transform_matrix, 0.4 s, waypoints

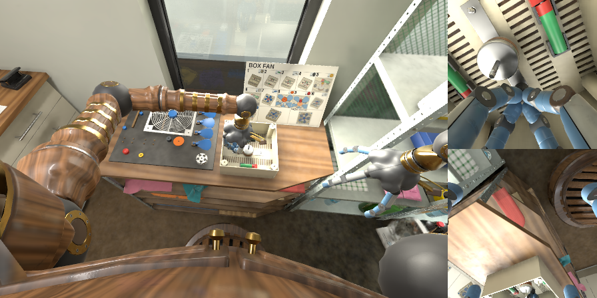R 366 -420 213, 9 15 -99, -25 96 12, 195, tips 0 -110 179, 109 0 179, 0 109 179, -109 0 179. L 554 -6 52, 0 7 -100, -95 -30 -2, 6, tips 0 13 179, 13 0 179, 0 -13 179, -12 0 179. Base. Head 6 60. Camera 101 4 820, 49 5 -87, 10 -100 0
right matrix: -0.963 -0.255 0.086 0.366 -0.241 0.959 0.147 -0.420 -0.120 0.121 -0.985 0.213; gripper: 0.195; thumb: 0.000 -0.110 0.179; index: 0.109 0.000 0.179; middle: 0.000 0.109 0.179; ring: -0.109 0.000 0.179
left matrix: 0.302 -0.953 -0.001 0.554 -0.951 -0.301 0.066 -0.006 -0.064 -0.019 -0.998 0.052; gripper: 0.006; thumb: 0.000 0.013 0.179; index: 0.013 0.000 0.179; middle: 0.000 -0.013 0.179; ring: -0.012 0.000 0.179
base: 0.000 0.000 0.000
head: 0.098 1.050

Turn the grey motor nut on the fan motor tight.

right matrix: -0.963 -0.255 0.087 0.366 -0.241 0.960 0.145 -0.420 -0.120 0.119 -0.986 0.213
left matrix: 0.789 -0.615 0.001 0.554 -0.613 -0.787 0.073 -0.006 -0.044 -0.058 -0.997 0.045; gripper: 0.004; thumb: 0.000 0.012 0.178; index: 0.012 0.000 0.179; middle: 0.000 -0.012 0.179; ring: -0.011 0.000 0.178
head: 0.096 1.050
